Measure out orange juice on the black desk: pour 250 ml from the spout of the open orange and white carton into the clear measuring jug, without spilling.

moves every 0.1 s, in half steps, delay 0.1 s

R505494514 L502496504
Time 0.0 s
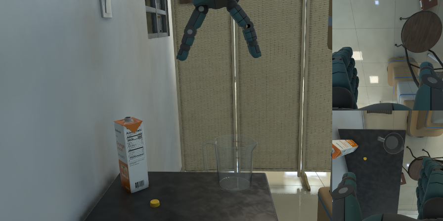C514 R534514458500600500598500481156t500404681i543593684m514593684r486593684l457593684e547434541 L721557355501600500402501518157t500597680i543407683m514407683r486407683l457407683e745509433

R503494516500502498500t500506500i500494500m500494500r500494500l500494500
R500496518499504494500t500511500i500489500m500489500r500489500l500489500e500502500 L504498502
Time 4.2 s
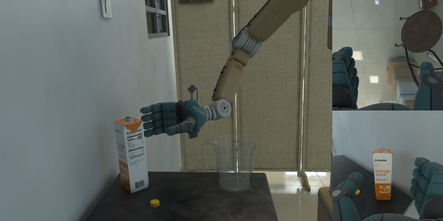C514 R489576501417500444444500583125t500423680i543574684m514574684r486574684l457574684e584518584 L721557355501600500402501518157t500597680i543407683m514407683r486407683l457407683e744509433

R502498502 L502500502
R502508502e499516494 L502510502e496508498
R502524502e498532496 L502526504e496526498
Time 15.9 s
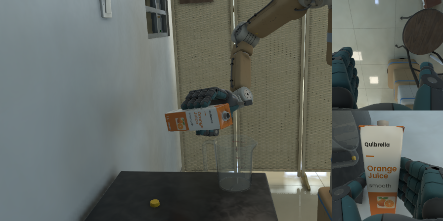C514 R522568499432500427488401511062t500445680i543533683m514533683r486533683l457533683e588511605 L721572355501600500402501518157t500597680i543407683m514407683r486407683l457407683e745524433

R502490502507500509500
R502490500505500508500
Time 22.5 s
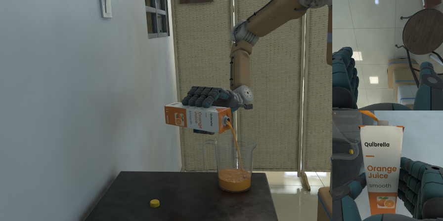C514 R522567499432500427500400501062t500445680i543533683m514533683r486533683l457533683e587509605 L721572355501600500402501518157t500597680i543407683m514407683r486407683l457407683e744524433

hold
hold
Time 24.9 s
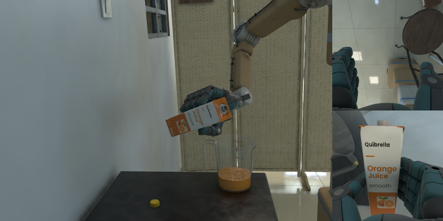C514 R523569503432500427469410530062t500445680i543533683m514533683r486533683l457533683e590510606 L721572355501600500402501519157t500597680i543407683m514407683r486407683l457407683e744524433

R526492548485500483500
R522492544485500485500
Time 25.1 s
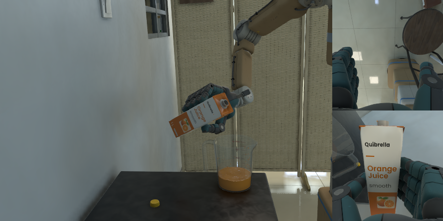C514 R526569509432500427461415536062t500445680i543533683m514533683r486533683l457533683e592507609 L721572355501600500402501518157t500597680i543407683m514407683r486407683l457407683e745524433

R513492531487502489500
R504492518491502493500
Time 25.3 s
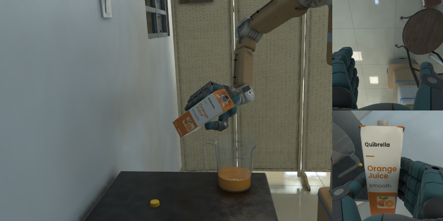C514 R527568512431500427458418540062t500445680i543533683m514533683r486533683l457533683e594506610 L721572355501600500402501518157t500597680i543407683m514407683r486407683l457407683e745524433

R501492508494500496500
R500494504496500498500
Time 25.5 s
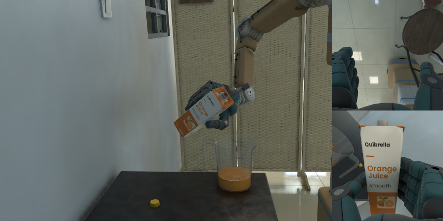C514 R527568512431500427456420542062t500445680i543533683m514533683r486533683l457533683e594505611 L721572355501600500402501518157t500597680i543407683m514407683r486407683l457407683e744524432

hold
hold
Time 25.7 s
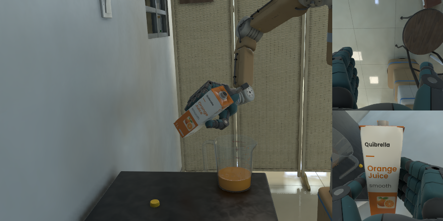C514 R527568512431500427456421543062t500445680i543533683m514533683r486533683l457533683e594505610 L721572355501600500402501519157t500597680i543407683m514407683r486407683l457407683e744524432

hold
hold
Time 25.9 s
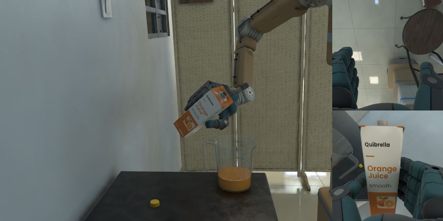C514 R527568512431500427456421542062t500445680i543533683m514533683r486533683l457533683e594505611 L721572355501600500402501519157t500597680i543407683m514407683r486407683l457407683e744524432

hold
R504494502
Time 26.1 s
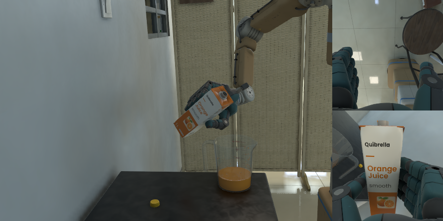C514 R527568512431500427456421542062t500445680i543533683m514533683r486533683l457533683e594505611 L721572355501600500402501519157t500597680i543407683m514407683r486407683l457407683e744524432

hold
hold
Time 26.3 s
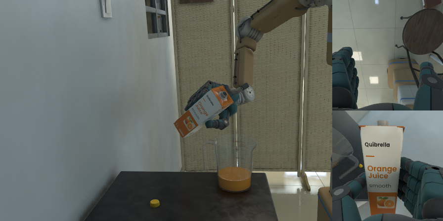C514 R527568513431500427456421542062t500445680i543533683m514533683r486533683l457533683e594505611 L721572355501600500402501518157t500597680i543407683m514407683r486407683l457407683e744524432

hold
R500494500500500498500
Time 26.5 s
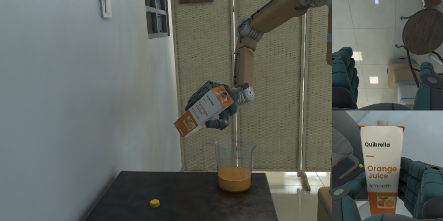C514 R527568513431500427456421542062t500445680i543533683m514533683r486533683l457533683e594505611 L721572355501600500402501518157t500597680i543407683m514407683r486407683l457407683e744524432

R496492500496500496500
R488492499493500493500
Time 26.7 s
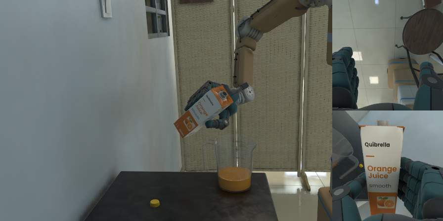C514 R526568512431500427454422543062t500445680i543533683m514533683r486533683l457533683e594505610 L721572355501600500402501518157t500597680i543407683m514407683r486407683l457407683e744524432

R480490498489502489500
R471488491483502485500
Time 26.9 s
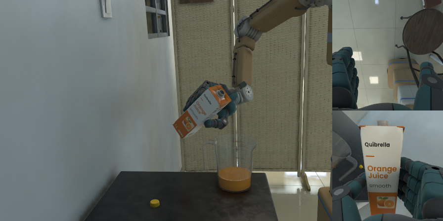C514 R524568512431500428451426547062t500445680i543533683m514533683r486533683l457533683e591504610 L721572355501600500402501518157t500597680i543407683m514407683r486407683l457407683e744524432

R463486487479504482500
R452486480478506480500
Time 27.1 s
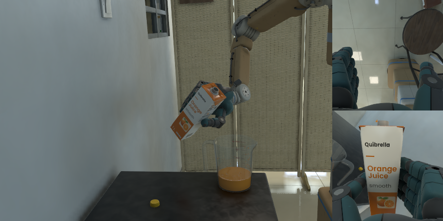C514 R520567510430500428446434553062t500445680i543533683m514533683r486533683l457533683e588504607 L721572355501600500402501518157t500597680i543407683m514407683r486407683l457407683e744524432

R446486475478506478500
R440486471478506478500
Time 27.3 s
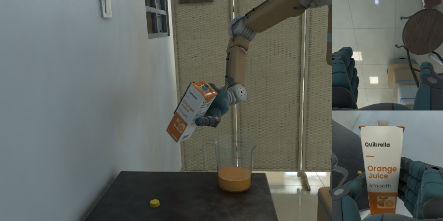C514 R513566507429500430442444559062t500445680i543533683m514533683r486533683l457533683e583503604 L721572355501600500402501519157t500597680i543407683m514407683r486407683l457407683e744524432

R436488468478506480500
R435490466478506480500
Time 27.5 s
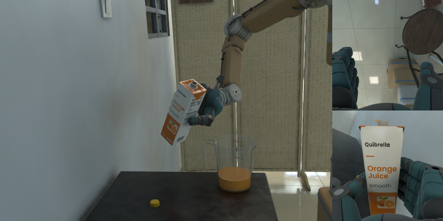C514 R506566504427500431439455565062t500445680i543533683m514533683r486533683l457533683e578504600 L721572355501600500402501519157t500597680i543407683m514407683r486407683l457407683e744524433

R433490464476508480500
R433494464476508480500
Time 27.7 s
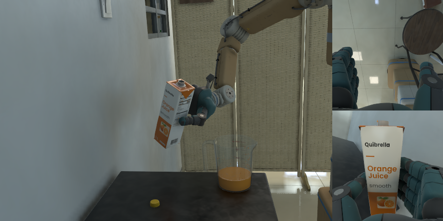C514 R496565499425500434437469571062t500445680i543533683m514533683r486533683l457533683e574505596 L721572355501600500402501518157t500597680i543407683m514407683r486407683l457407683e745524433

R433498462478508480500
R429502462478508480500
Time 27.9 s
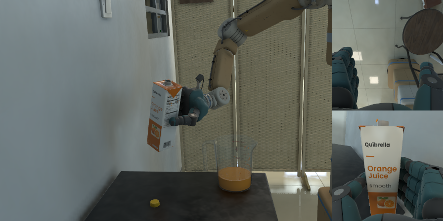C514 R490566495424500435437477574062t500445680i543533683m514533683r486533683l457533683e570508591 L721572355501600500402501518157t500597680i543407683m514407683r486407683l457407683e745524433

R427508462475510482500
R425522462477510484500
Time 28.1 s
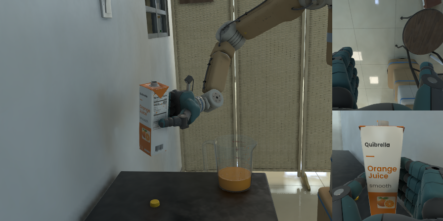C514 R481567491422499438438489578062t500445680i543533683m514533683r486533683l457533683e568513586 L721572355501600500402501518157t500597680i543407683m514407683r486407683l457407683e745524433

R425536460483510487500
R442556469491510491500
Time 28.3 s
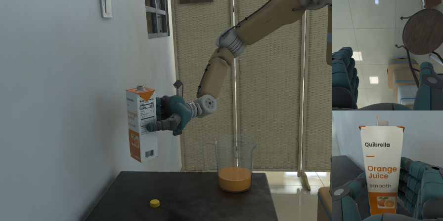C514 R473571486420499440440498580061t500445680i543533683m514533683r486533683l457533683e568520578 L721572355501600500402501518157t500597680i543407683m514407683r486407683l457407683e745524433

R465572481496510498500
R488572495
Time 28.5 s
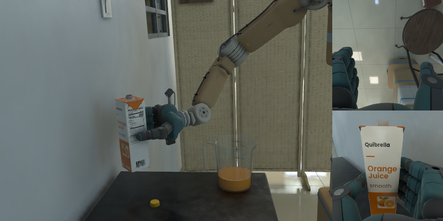C514 R468582484418499443443500582061t500446680i543533683m514533683r486533683l457533683e569529570 L721573355501600500402501519157t500597680i543407683m514407683r486407683l457407683e745524433

R502558498
R506542502
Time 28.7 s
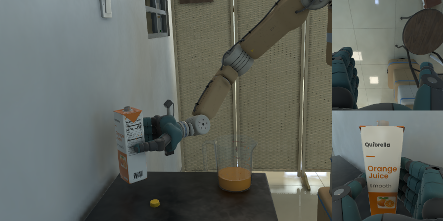C514 R468588484418499443443500582061t500446680i543533683m514533683r486533683l457533683e572535564 L721572355501600500402501518157t500597680i543407683m514407683r486407683l457407683e745524433

R504528500
R502514500
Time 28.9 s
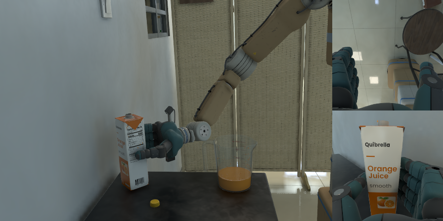C514 R468592484418499443443500582061t500446680i543533683m514533683r486533683l457533683e573538561 L721572355501600500402501518157t500597680i543407683m514407683r486407683l457407683e745524433

R502506500
hold
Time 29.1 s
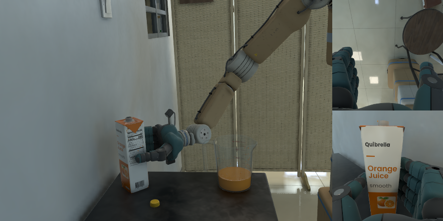C514 R468592483417499444444500583061t500446680i543533683m514533683r486533683l457533683e573539560 L721572355501600500402501518157t500597680i543407683m514407683r486407683l457407683e745524433

hold
R502494502500500502500
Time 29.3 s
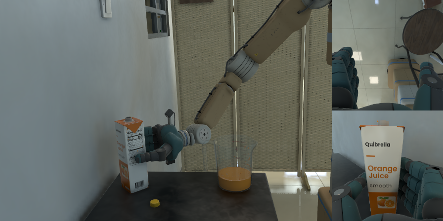C514 R468592483417499444444500583061t500446680i543533683m514533683r486533683l457533683e573539560 L721572355501600500402501518157t500597680i543407683m514407683r486407683l457407683e745524433

hold
hold
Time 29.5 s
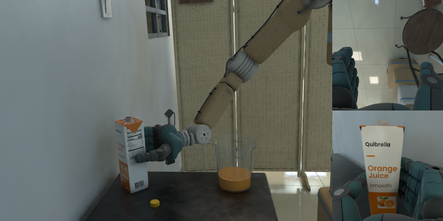C514 R467592483417498444444499583061t500446680i543533683m514533683r486533683l457533683e573539559 L721572355501600500402501519157t500597680i543407683m514407683r486407683l457407683e745524433

hold
R504496500500500500500t500515499i500494499m500494499r500494499l500494499
